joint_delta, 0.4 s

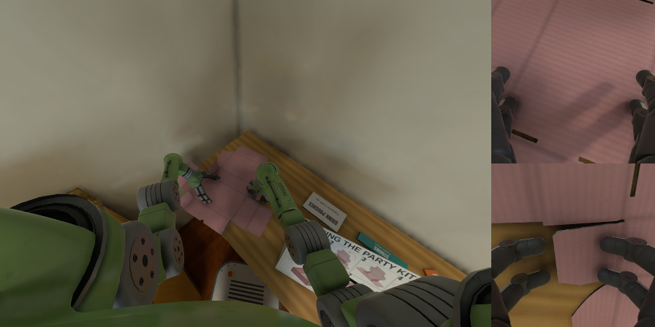R joints -23 0 54 26 31 -91 -18, 504 4 9, 4 9 -99, 38 92 10, 49, tips 19 -33 131, 18 33 132, -18 33 132, -18 -32 132. L joints 28 15 49 1 67 -107 -4, 491 261 26, -3 -63 -78, -100 4 1, 126, tips 18 74 146, 18 -74 146, -18 -74 147, -18 75 147. Torso joints 797. Base. Camera 103 11 835, 59 10 -80, 16 -99 0

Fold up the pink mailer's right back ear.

R501487514518526520485499t500500500i500500500m500501500r500500500 L501499481506502509479500t500500501i500500500m500521505r500475506 T499 B500500500
